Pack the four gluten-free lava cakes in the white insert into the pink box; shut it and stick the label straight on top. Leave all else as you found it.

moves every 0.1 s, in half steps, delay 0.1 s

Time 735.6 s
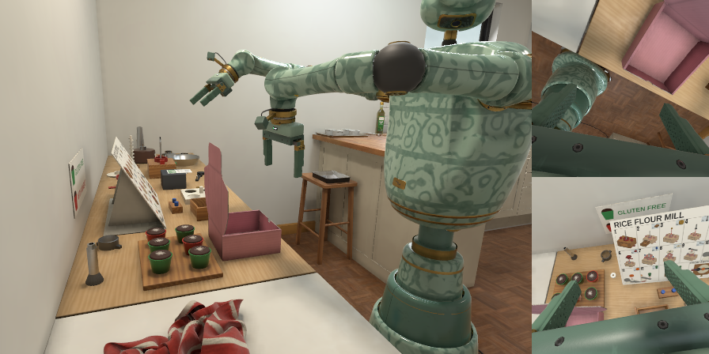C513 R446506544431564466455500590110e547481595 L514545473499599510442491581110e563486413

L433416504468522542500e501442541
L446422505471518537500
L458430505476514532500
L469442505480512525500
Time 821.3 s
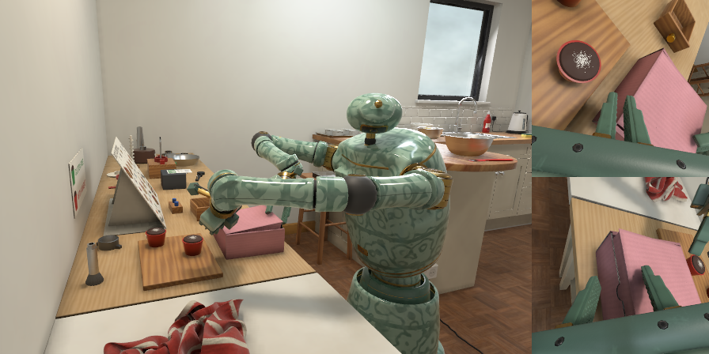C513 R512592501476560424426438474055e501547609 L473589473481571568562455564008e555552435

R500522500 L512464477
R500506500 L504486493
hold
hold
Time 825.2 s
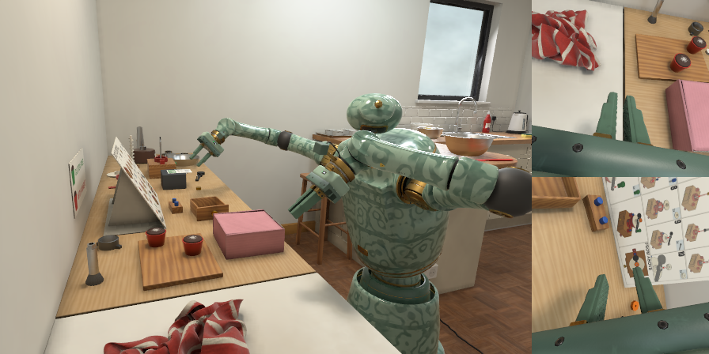C513 R428570612439565454439425475033e529550654 L520566436427567484479500598010e618540404

R467496541506504511500
R490496513
L503498500
R501498499
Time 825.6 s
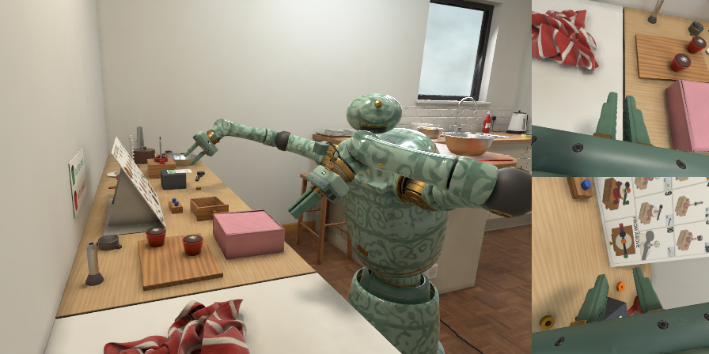C513 R420569622433562459444421473033e527550653 L520566436427567484479500598010e618540404

hold
hold
B500497498
B498487494
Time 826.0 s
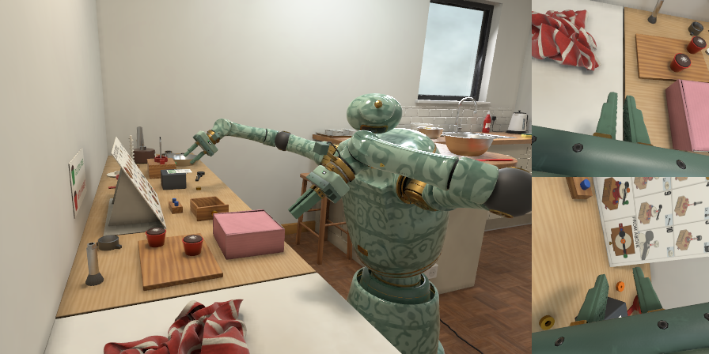C513 R420569622433562459444421473033e527550653 L520566436427567484479500598010e618540404

B496473489
B495462485
B495456482
B494456481
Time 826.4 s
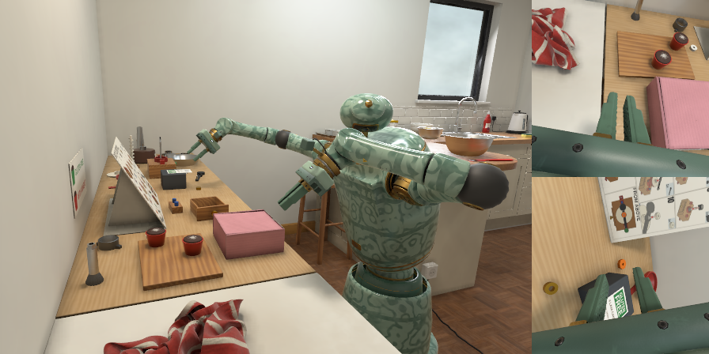C513 R421569639431562461443421475033e528550667 L515565450427567487482500598010e612540415

B494460483
B496469487
B498481492
hold
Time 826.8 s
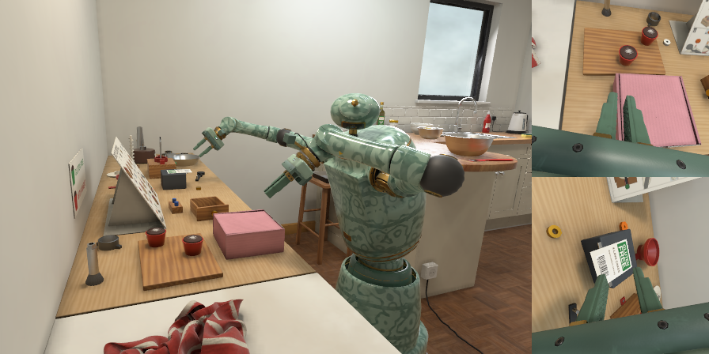C513 R422570669429561465442421479033e530550689 L505565476426567490487500599010e601540433

hold
hold
hold
hold
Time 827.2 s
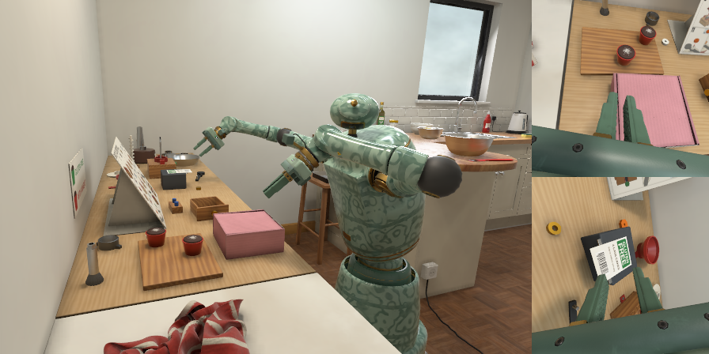C513 R422569669429562465442421478033e531550691 L505566476426567491487500599010e600540435

hold
hold
hold
R499532501
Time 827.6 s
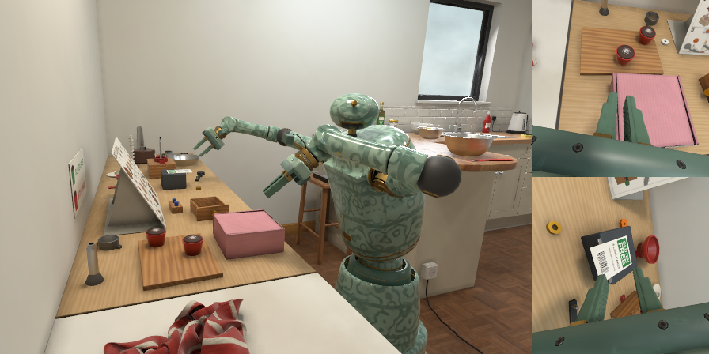C513 R422569669429562465442421478033e531550691 L505566476426567491487500599010e600540435

R494566503
R493576504
R490568501497502500500
R482556493
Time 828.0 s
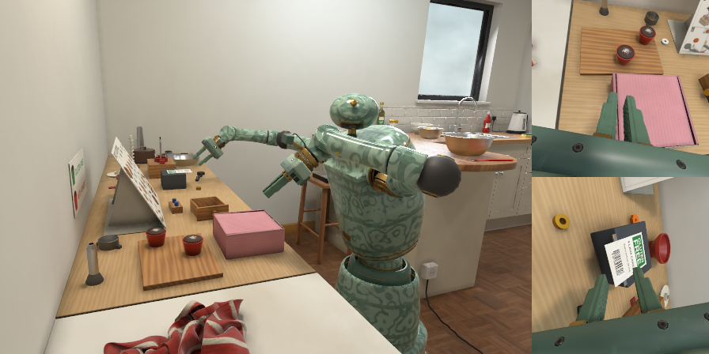C513 R420583670429562465442421479033e531554691 L505566476426567491487500599010e600540435

R473542487500500500500
R470532484
R472522486500500500493
R479500490
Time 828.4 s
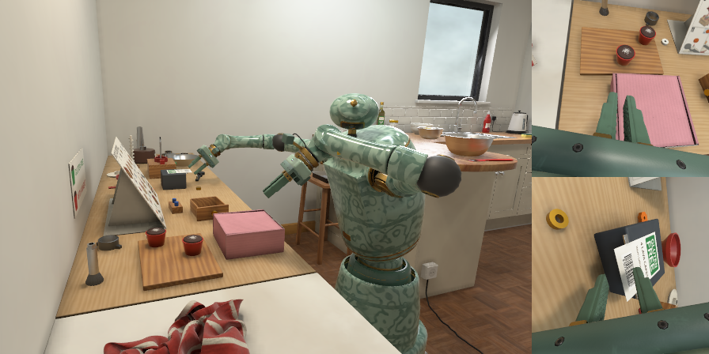C513 R414592667429561465442421480033e526557688 L505566476426567491487500599010e600540435

R486482494501500501493
R487474496
R489480494500500500493
R492490497
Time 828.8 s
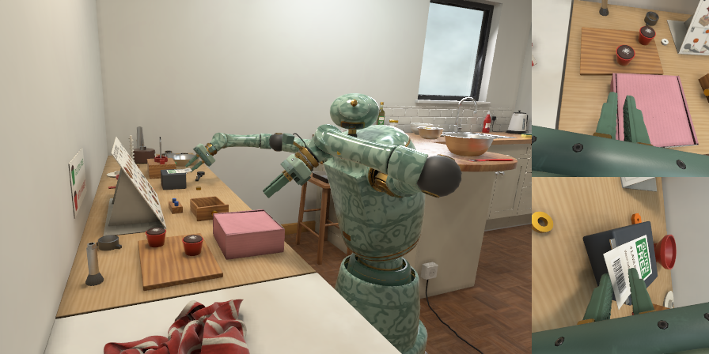C513 R411589666429561465442421479015e522556684 L505565476426567491487500599010e600540435

R494498497500500500494
R501498501
R504498501500500500497
hold
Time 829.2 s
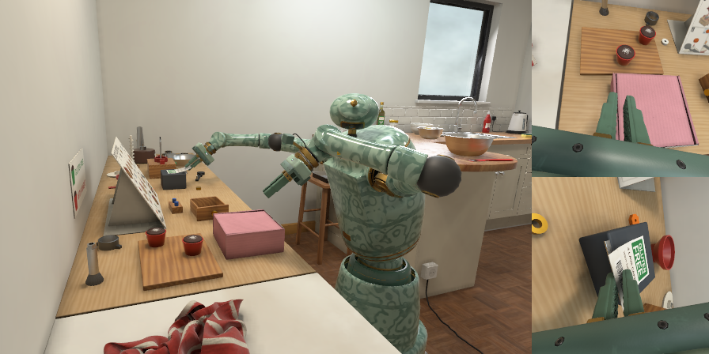C513 R409588665429561465442421479001e520556683 L505566476426567491487500599010e600540435

hold
hold
R504498501500500500497
hold
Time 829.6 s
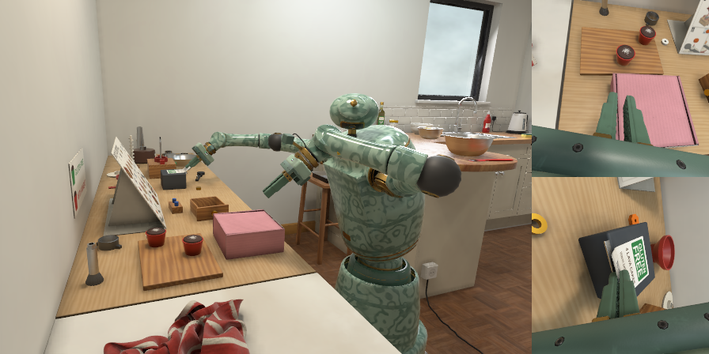C513 R409588665429561465442421479000e520556683 L505566476426567491487500599010e600540435

hold
R500498500
hold
hold
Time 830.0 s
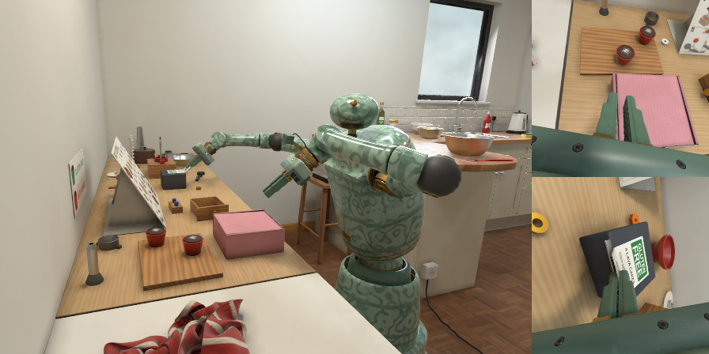C513 R410588665429561465442421479000e520556683 L505566476426567491487500599010e600540435

hold
R499486499
R494470497
R487454496
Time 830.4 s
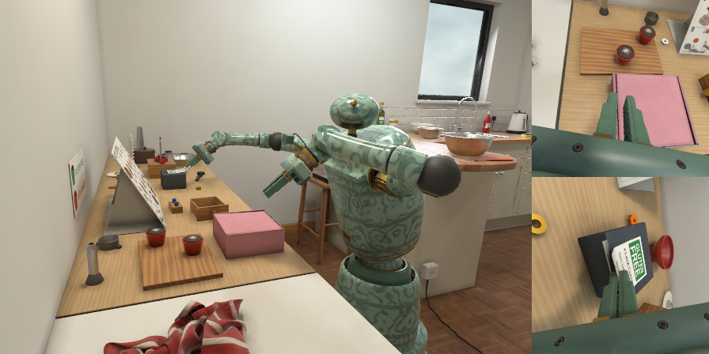C513 R409586665429561465442421479000e520555683 L505565476426567491487500599010e600540435

R483444494
R487434496
R494432497
R507430501
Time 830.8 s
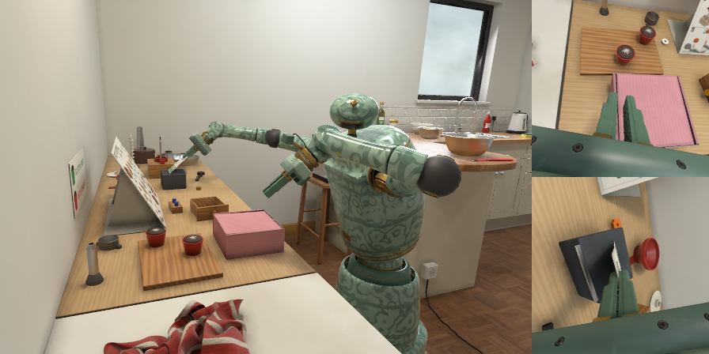C513 R406574664429561465442421479000e517551678 L505566476426567491487500599010e600540435

R520434500e514466509
R533450465501498501500
R540468424501494501500
R542476403500492500500
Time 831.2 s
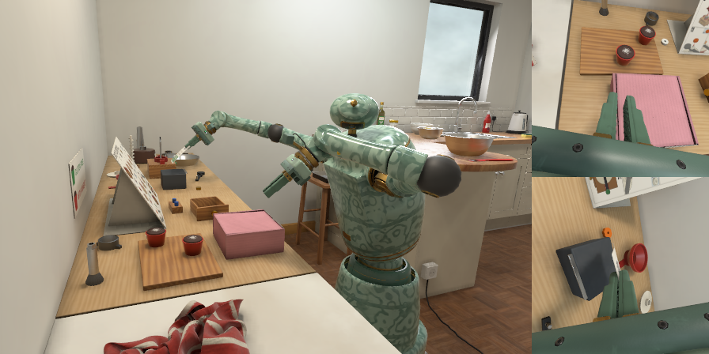C513 R411562659429561464443421478000e519544680 L505565476426567491487500599010e600540435

R543478401499492499500
R545476403499490499500
R545476403500490500500
R543478404500492500500
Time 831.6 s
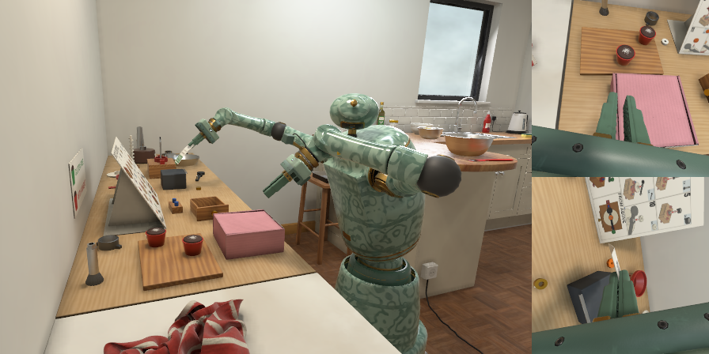C513 R420557637432561460444421475000e523542682 L505565476426567491487500599010e600540435

R540480410500492500500e494482489 L503498497
R539482414500490500500e494478486 L513498476500496500500
R539484417497490500500 L522500454500492500500
R542486417499492499500 L525500445500492500500
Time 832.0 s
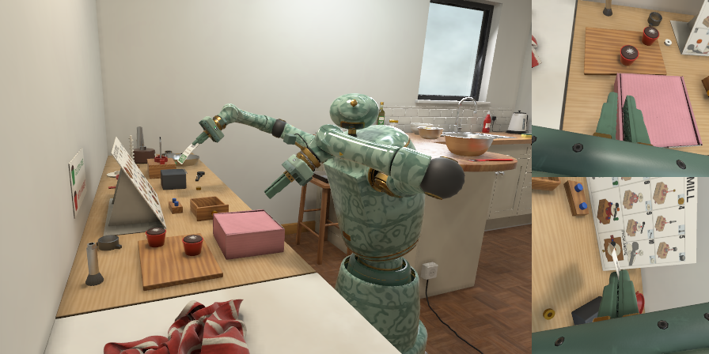C513 R429553617434561456445421471000e522538680 L507565472427567489485500599010e602541435

R545488417500492500500 L526498444500490500500
R545490417500492500500 L526498444500490500500
R545492417500492500500 L525500445500490500500
R546494416500498500500 L526500444500490500500
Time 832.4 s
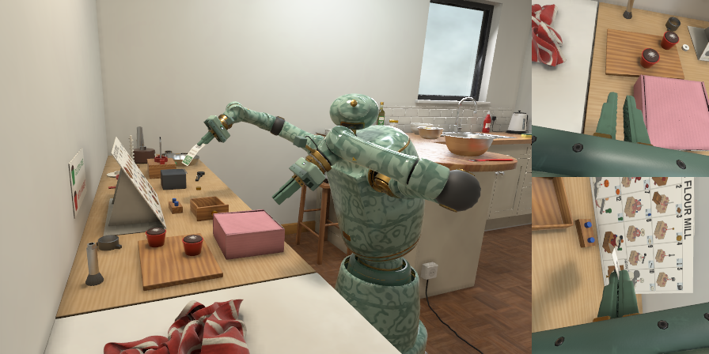C513 R438550598437562453447421468000e519535676 L512565460427567484479500598010e611548433

R549496416e486472466 L525498448500492500500
R550498414499504501500e486468460 L514498469
R552500416499506501500e486466455 L506498492
R553504414499506499500
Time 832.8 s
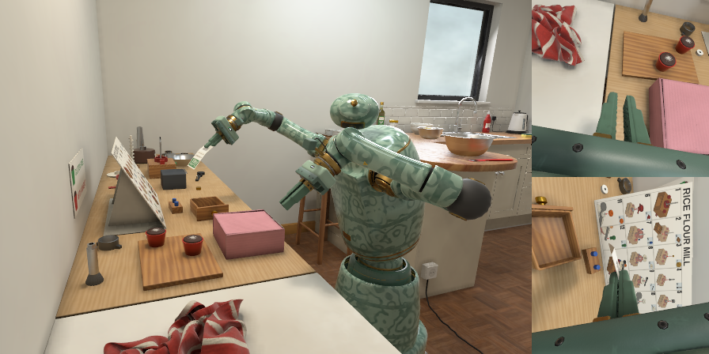C513 R448550579436561454447421469000e516529668 L516565451428567481474500597010e617552433

R555504413499506499500
R557504413500506500500
R560506410500504500500
R562510409500504500500
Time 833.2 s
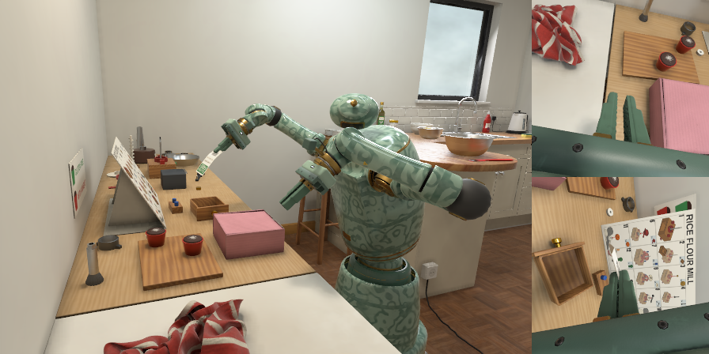C513 R460551559434561457445421472000e512522655 L516565451428567481474500597010e617552433

R560512410500506500500
R557510416500506500500e501472409
R556510420500504500500e508474414
R554510424500504500500
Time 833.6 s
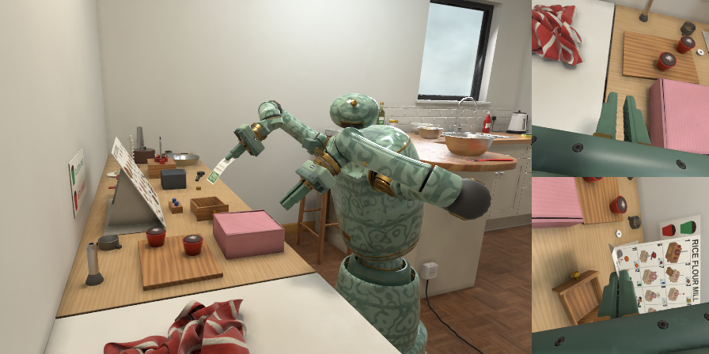C513 R472554539432562460444421474000e511516635 L516565451428567481474500597010e617552433

R554510424499506499500
R554512424499506499500
R554512424499504501500
R553510423499504501500
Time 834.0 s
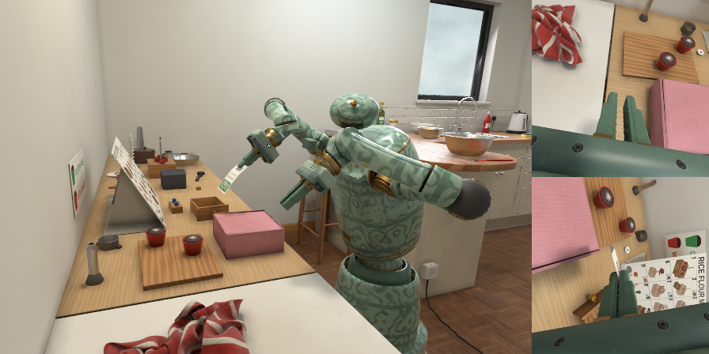C513 R484556522431562463442422477000e514512615 L516565451428567481474500597010e617552433

R553510423500506500500
R554510424500506500500
R552510430500504500500
R532506458
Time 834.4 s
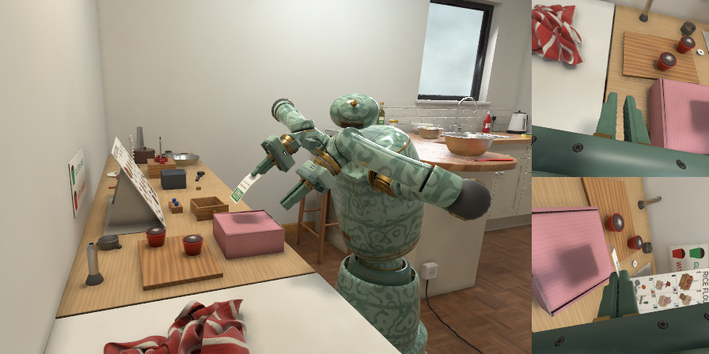C513 R496559504429562466442421480000e521513595 L516565451428567481474500597010e617552433

hold
hold
hold
R477524491499502501500
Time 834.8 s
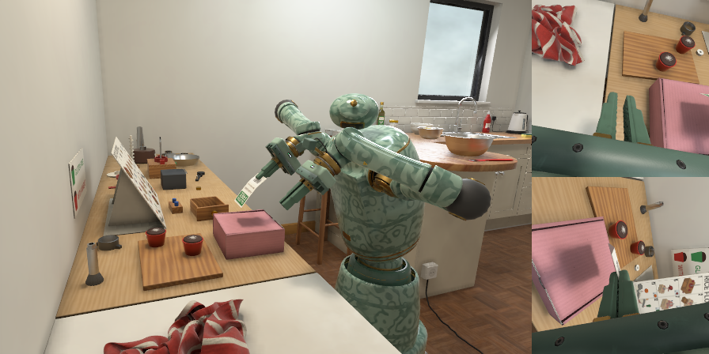C513 R498559501429562466441421480000e524514589 L516565451428567481474500597010e617552433

R458550485
R468560490500502500500
R490558498
R515548507
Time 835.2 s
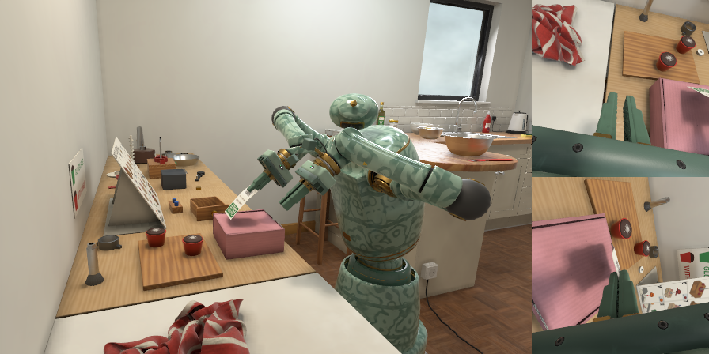C513 R491570499428561467441421481000e522520586 L516566451428567481474500597010e617552433

R531542512
R532542510
R525542509
R518536507
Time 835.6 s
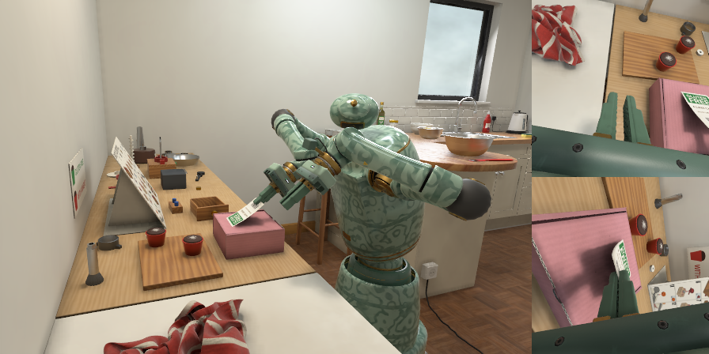C513 R497580500428561467442421481000e521523584 L516565451428567481474500597010e617552433

R510528504
R506520503
R504512501
hold
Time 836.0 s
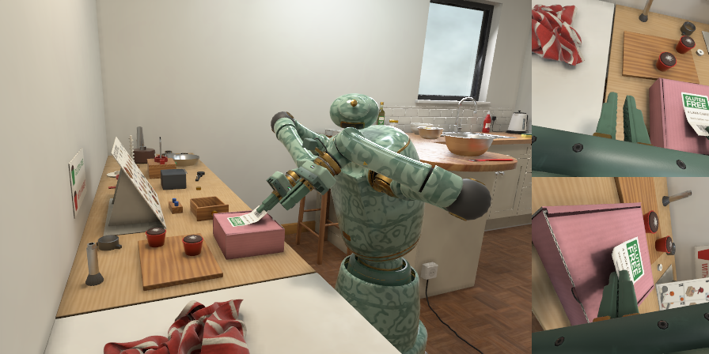C513 R499586501428561467442421481000e521525583 L516565451428567481474500597010e617552433

hold
hold
R500500500
R500504500
R501506501
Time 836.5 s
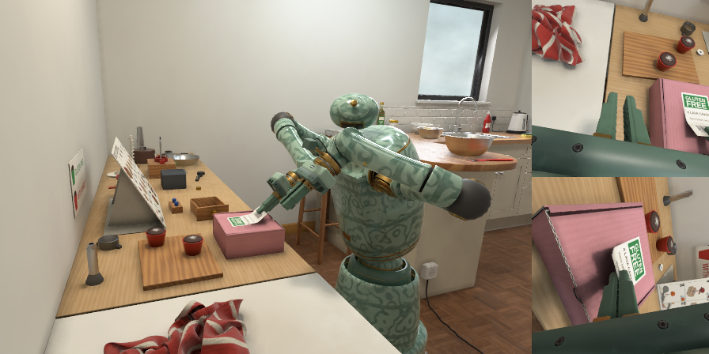C513 R499587501428561467442421481000e521525582 L516565451428567481474500597010e617552433

R500506500
R500506500
R500506500
R501506501
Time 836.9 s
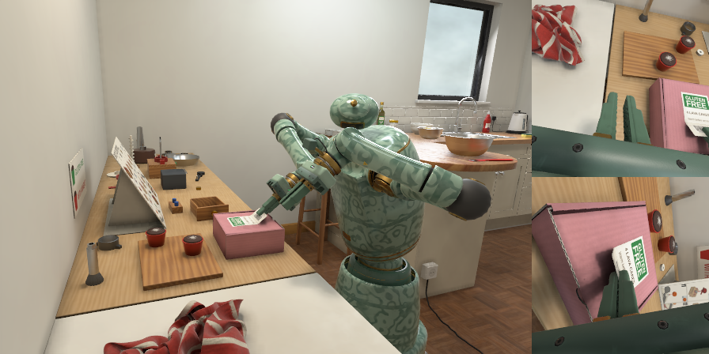C513 R499588501428561467442421481000e521526582 L516565451428567481474500597010e617552433

R501504501
R501498501
hold
hold
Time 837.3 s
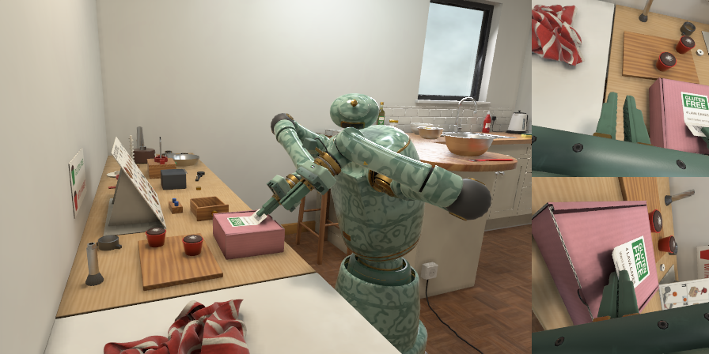C513 R499589501428561467442421481000e521526582 L516565451428567481474500597010e617552433

hold
hold
R500500500
hold
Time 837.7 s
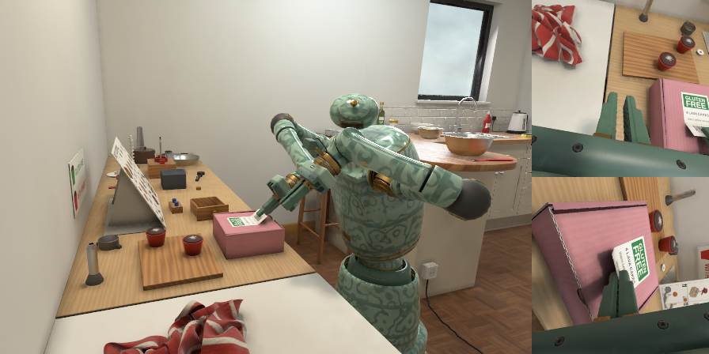C513 R499589501428561467442421481000e520526582 L516565451428567481474500597010e617552433

hold
R501502501500500500513
R501498501
R501492501
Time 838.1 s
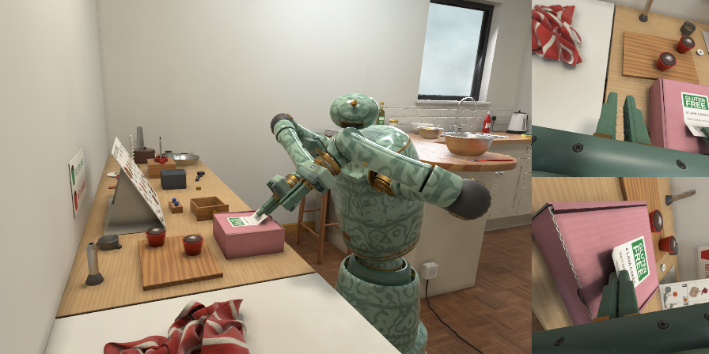C513 R499589501428561467442421481001e520526582 L516565451428567481474500597010e617552433

R501492501
hold
R500498500
hold
